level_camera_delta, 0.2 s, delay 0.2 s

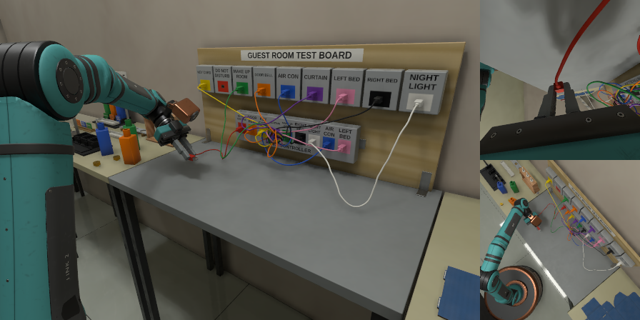R -185 355 897, 58 66 -48, 64 0 77, 16. Camera 446, -2 39 92, 100 5 0

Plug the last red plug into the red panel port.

R503431520501459500484
